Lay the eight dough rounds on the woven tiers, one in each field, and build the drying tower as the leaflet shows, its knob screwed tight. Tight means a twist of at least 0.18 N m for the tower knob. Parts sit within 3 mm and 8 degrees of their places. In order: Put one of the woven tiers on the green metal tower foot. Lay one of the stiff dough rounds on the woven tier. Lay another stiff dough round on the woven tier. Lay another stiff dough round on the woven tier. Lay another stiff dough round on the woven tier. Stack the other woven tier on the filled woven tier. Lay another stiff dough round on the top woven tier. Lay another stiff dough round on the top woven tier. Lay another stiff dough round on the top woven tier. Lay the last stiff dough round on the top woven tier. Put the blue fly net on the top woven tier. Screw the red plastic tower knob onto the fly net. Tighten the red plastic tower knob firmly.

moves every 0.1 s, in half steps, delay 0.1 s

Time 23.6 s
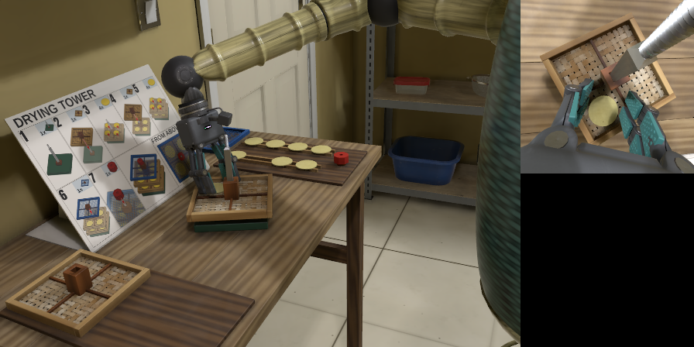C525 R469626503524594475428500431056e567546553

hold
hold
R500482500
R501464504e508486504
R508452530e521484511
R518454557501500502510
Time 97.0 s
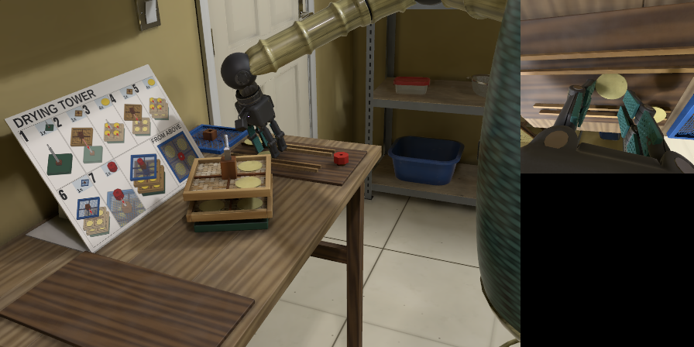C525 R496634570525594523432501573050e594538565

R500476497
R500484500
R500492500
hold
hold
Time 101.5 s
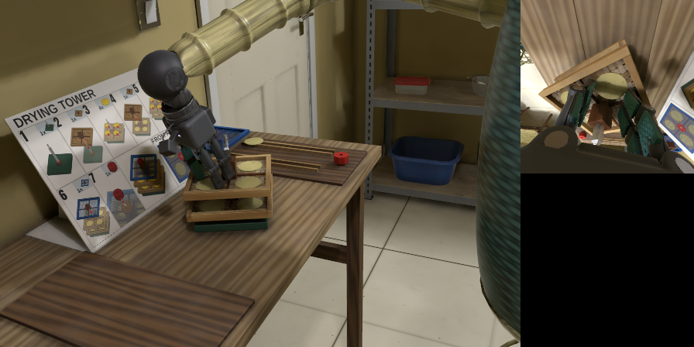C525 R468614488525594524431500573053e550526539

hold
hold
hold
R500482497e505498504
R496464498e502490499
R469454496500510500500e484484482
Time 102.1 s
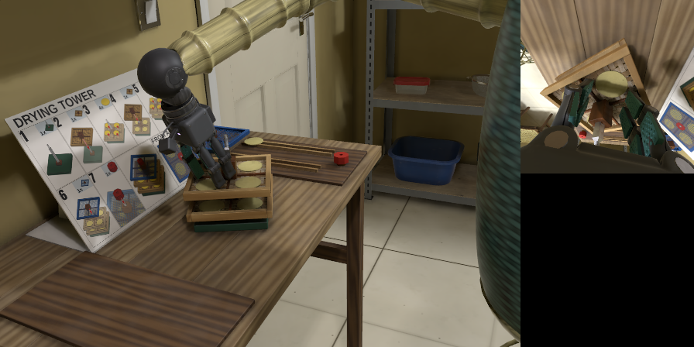C525 R468612488525594524431500573057e550526539

R440454498500522500510e467486467
R428470518500528500500e466500468
R438488545500528500500e475514481
R476502574500528500500e507514510
R513510593501530502500e537508535
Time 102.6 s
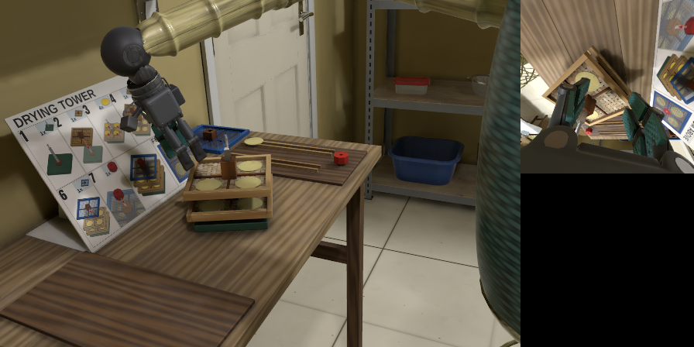C525 R454604494530594518448500585067e544525533

R534514600501530502500e552510548
R540514598501528502500e555510549
R539514596500528500500e555512546
R540514598500528500500e552510541
R540514598500530500500e552510538
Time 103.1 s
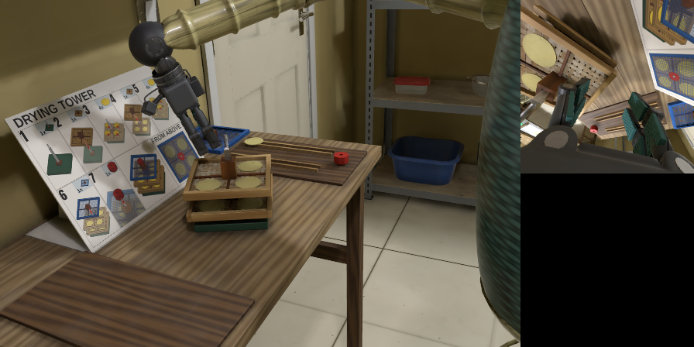C525 R463607520533594509473500596067e556528544

R540514595500530500500e550512535
R541514597500528500500e551512534
R539514596500528500500e549514531
R539514596501528502500e545516529
R537514595503528500500e541514524
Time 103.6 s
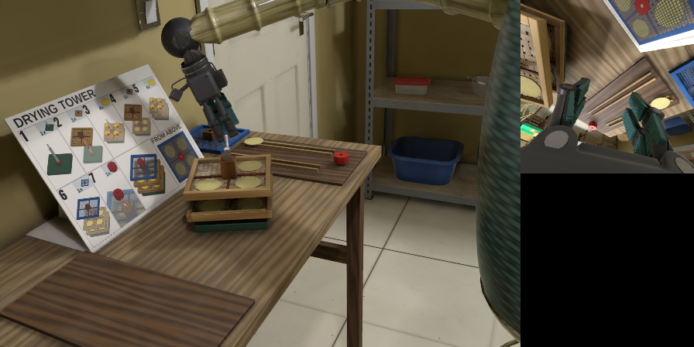C525 R473611547534594499500501600067e570531553

R539512596502528499500e539514521
R537514595500530500500e535514519
R537516595500530500500e532512516
R538520592502528499500e525518513
R534532584502526499500e521528511
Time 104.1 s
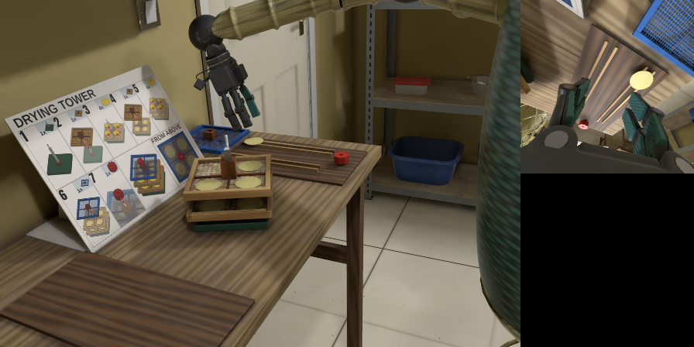C525 R483615573533594490527501596067e580535559

R528546572501526502500
R518552547501520502500
R507546520501514502500
R501528504502508499500
R500512500
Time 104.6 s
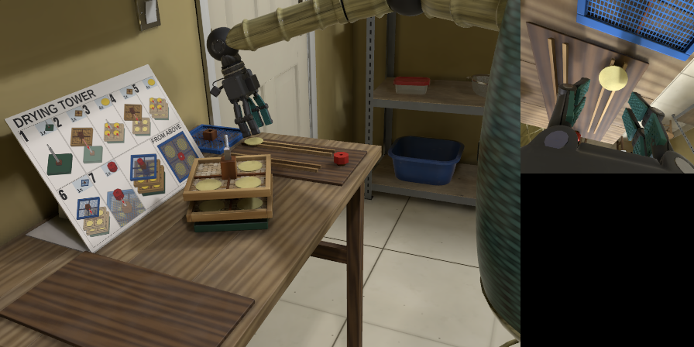C525 R488627586530594484545501589067e582543561

hold
hold
hold
hold
R499512498
R500524500
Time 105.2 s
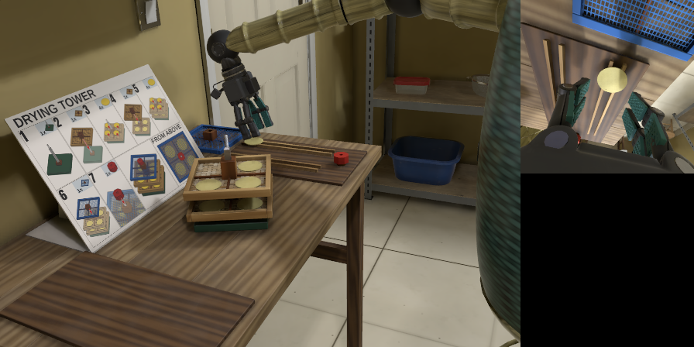C525 R488628587530594484546500589067e582543561

R500526500e500520500
R500518500501500502500
R502512499
hold
hold
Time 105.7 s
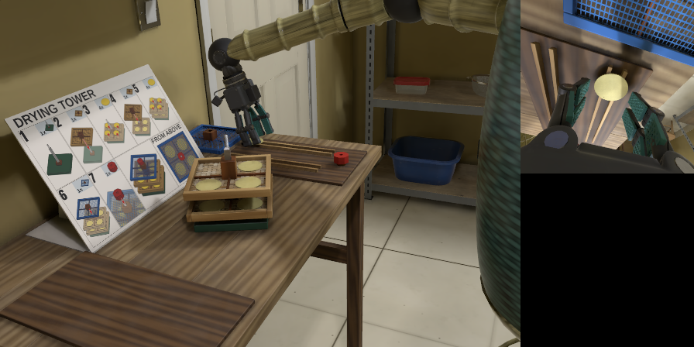C525 R488633587530594485546500589067e582547561

R499498498500500500483
hold
hold
R500498500500500500497
hold
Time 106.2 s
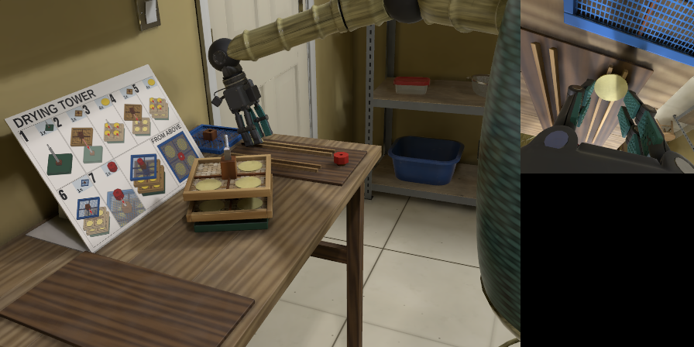C525 R488633587530594485546500589051e582547561

hold
hold
hold
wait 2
R500482497
R500464493
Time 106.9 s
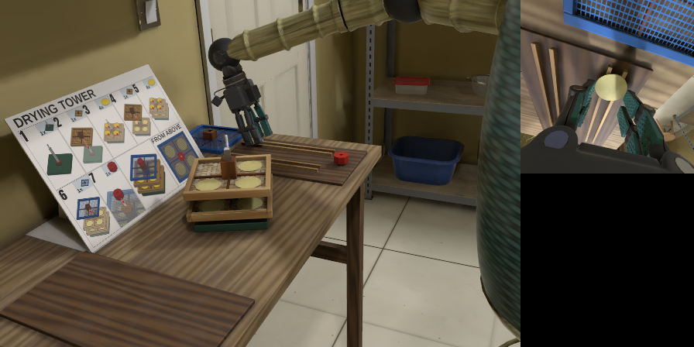C525 R488633587530594485546500589049e582547561

R492448470500504500500
R487446440500508500500e510472503
R480450417500510500500e506472501
R478460406500512500500e504476499
R477464401500512500500e498474497
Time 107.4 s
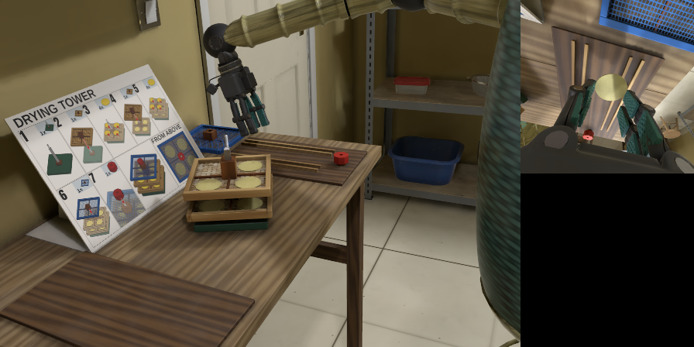C525 R486621576529594483550500587049e584539561

R476468400499510498500e492478493
R475468398499510498500e486478491
R475468398497512500500e486480491
R476466400498512501500e486480491
R478466399500512500500e483486491
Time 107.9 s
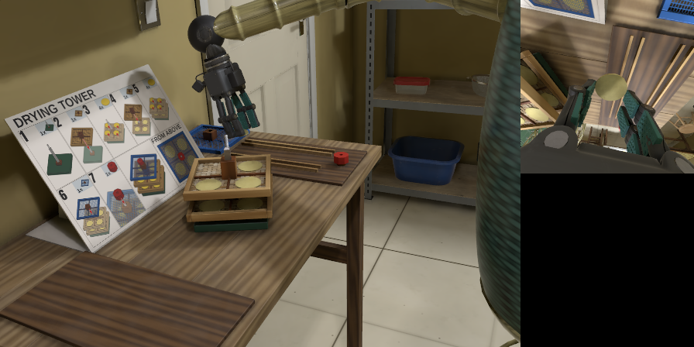C525 R480612549528594481558500581049e582533560

R475466398499512498500
R476472400497510500500
R475476398498510501500e472484483
R475482398498512501500e472490483
R474498404498512501500e465496481
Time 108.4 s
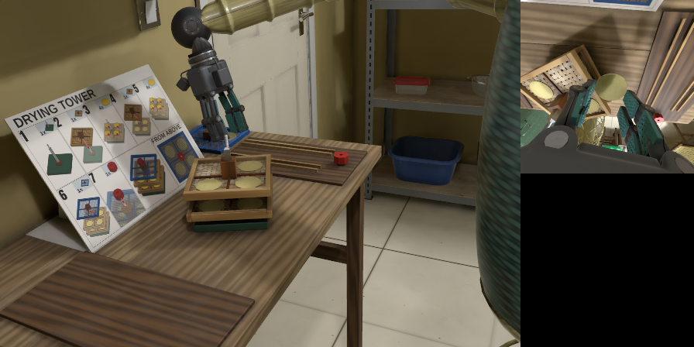C525 R474604523526594478566499575049e576527556

R476514413499510498500e463506481
R483528438499508498500
R490534464498506501500
R497526487
R500512497
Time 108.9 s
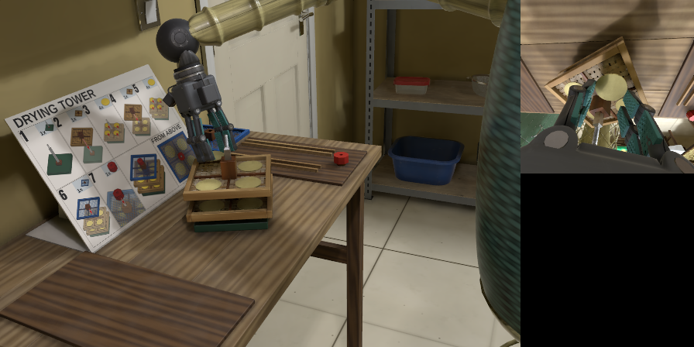C525 R469608503524594476572499569049e568529552

R500504500
hold
R500500500
hold
hold
hold
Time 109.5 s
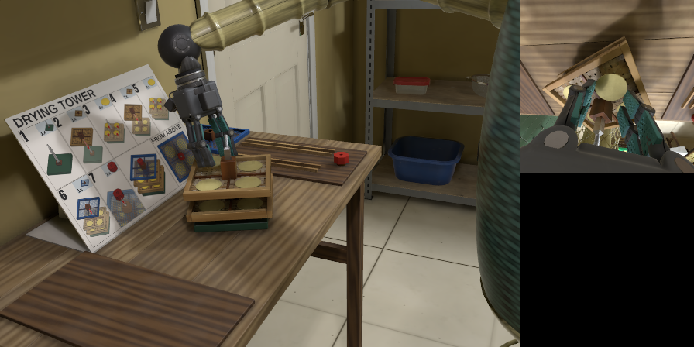C525 R469610503523594475572500569049e568529552

R497508500
R494516502
R497520502
R498516501500500500507
R502508499
hold
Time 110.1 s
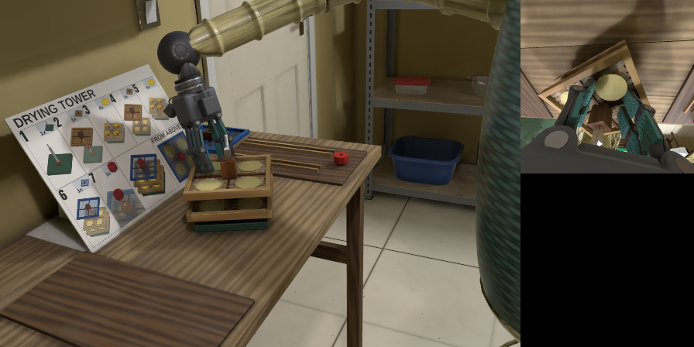C525 R468614504524594475573500569052e567531552

hold
hold
hold
R499482498e500498500
R501464504e507490502
R509452531504496505500e526476511
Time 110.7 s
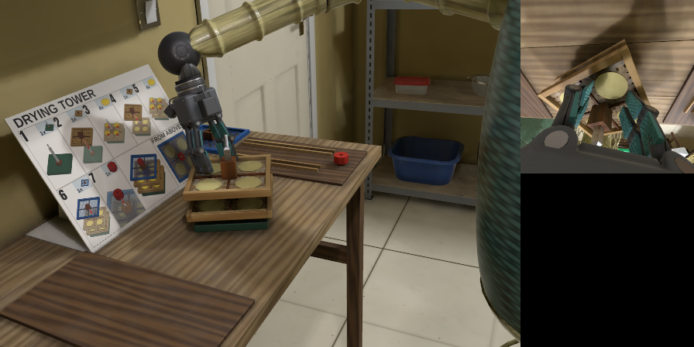C525 R468613503523594475573500569056e567531552

R515452562509492511500e542470518
R513468589510492513500e546476520
R505490602510492513500e543492520
R493506609513490513500e533506517
R486512609513490513500
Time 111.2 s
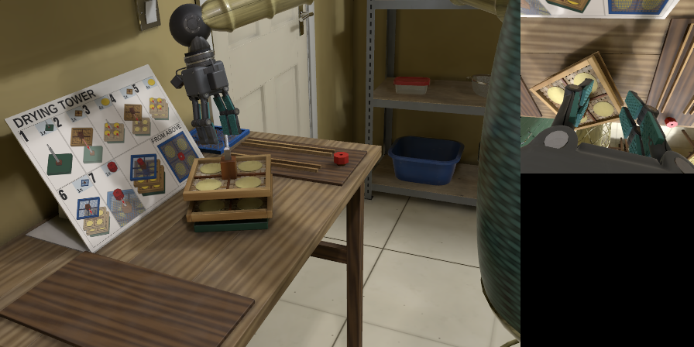C525 R471604521516597483568502573056e577526556

R483514606511490514500
R482516605511490514500e514512509
R481518607513490513500e512518509
R480520609513490513500e508518507
R477518608512490516500e508518507
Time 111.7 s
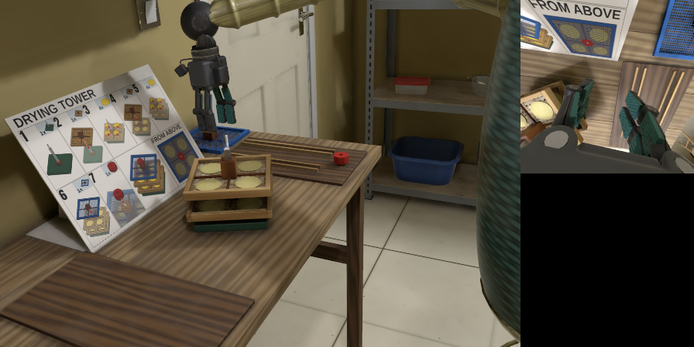C525 R466607550505600493561503579056e581529559

R479516607512490516500e508522507
R480516606512492516500e502522506
R480518606514492515500e500518503
R479518607514490515500e498522501
R479518607512490516500e496526501
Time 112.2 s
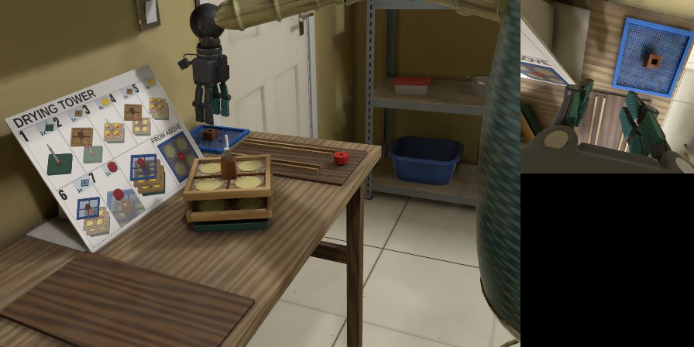C525 R460612579492600503554502584056e582534560

R481522600511490514500e490532500
R482526595513492513500e490534497
R485534569511494511500
R489534541507496510500
R495522516
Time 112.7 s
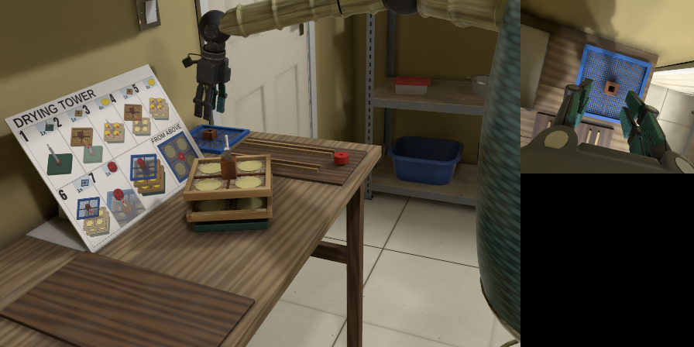C525 R455618604480597510547500588056e579543560

R498510504
hold
hold
hold
R494518499501498502500
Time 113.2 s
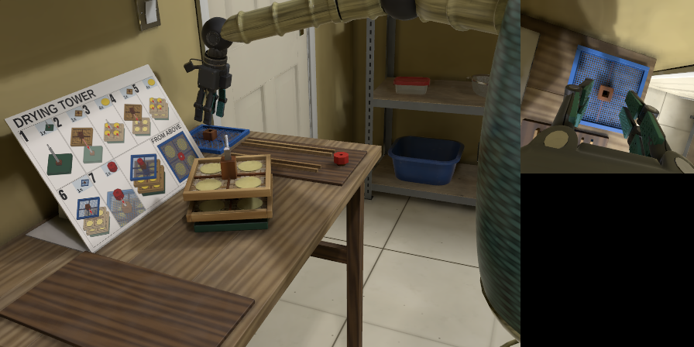C525 R455622607477597512546500589056e579544560

R492536499
R492548499
R494544502e489528496
R498538501e495526496
R499530498e496522498
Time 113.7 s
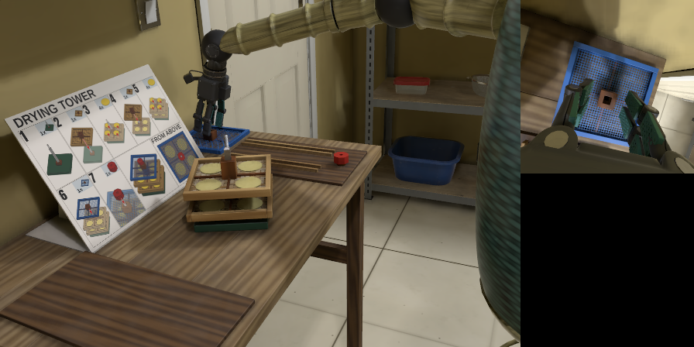C525 R453631607477597512545500589056e577549559

R499514498e497510500
hold
hold
R500500497500500500460
R499500498500500500460
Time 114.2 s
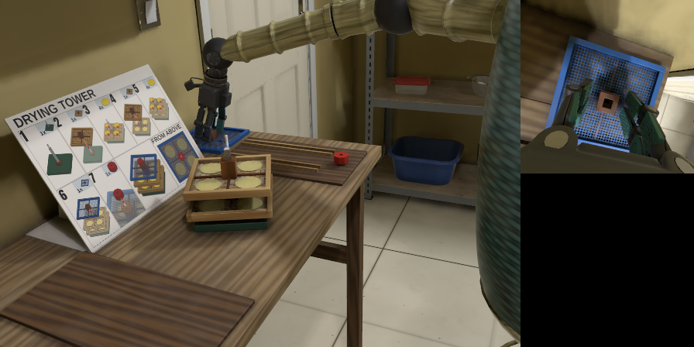C525 R453635607477596512545500589056e576552558

R499500498502500499460
R502498499502500499463
R500500497500500500500
hold
hold
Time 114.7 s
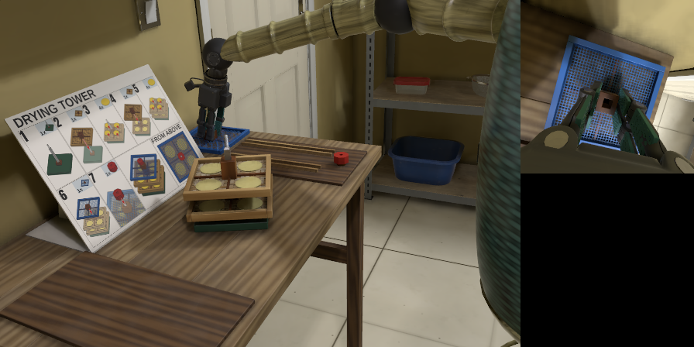C525 R453635607477596512545499589029e576552558

hold
R500482500
R503462498
R522442486
R548434474e572452528
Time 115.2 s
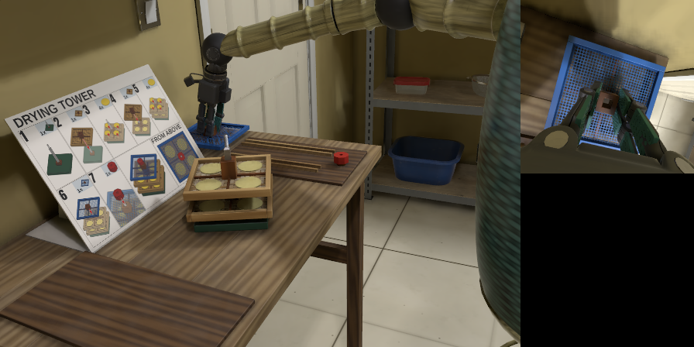C525 R454630607477596512545499589029e577550559

R570436464e592452535
R580444456e600456532
R579448449e598458526
R575450443e590460519
R563450431497498500500e578464513
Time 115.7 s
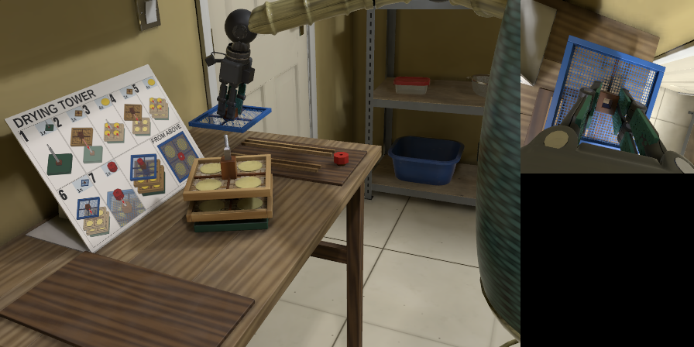C525 R472615595476596513545499589029e600537567

R550450421497494500500e562468508
R532456410499490498500e540470502
R513458402499488498500e522472499
R501462396499486498500e505476496
R494464396498486497500e494478495
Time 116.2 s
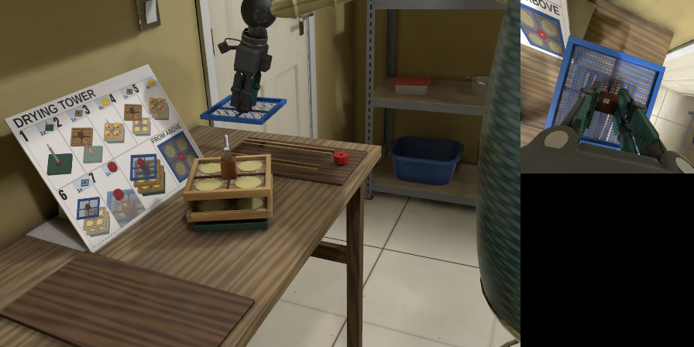C525 R482603573475596511539499592029e615528568

R492464398499486498500e488478494
R489466397499486498500e485478494
R490466395497486500500e482480493
R490464395497486500500e478478491
R491464396500486500500e474476489
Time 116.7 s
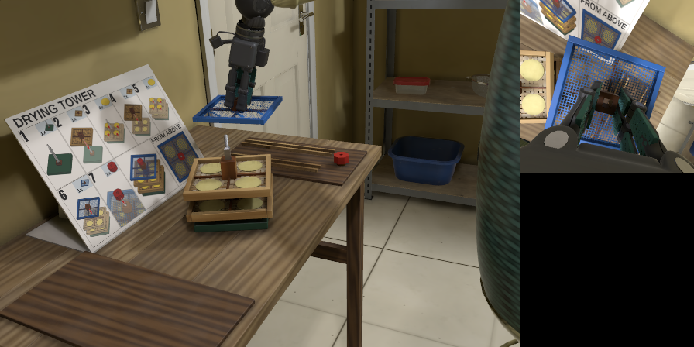C525 R480594546475596507527500596029e612522567

R491466399500486500500e470474488
R489466397499486498500e467474487
R491466399499486498500e463476485
R491466396499486498500e462474484
R491468396498486501500e461476482
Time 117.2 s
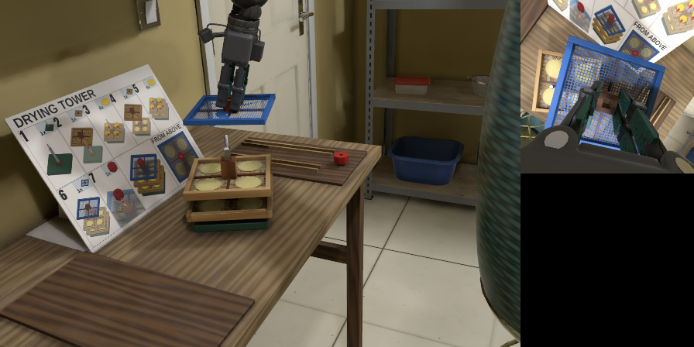C525 R478585518475597505514499599029e604515563

R491480399498488501500e458480482
R492496408499488498500e454488482
R493518438499490498500
R497534467498492501500
R501528489
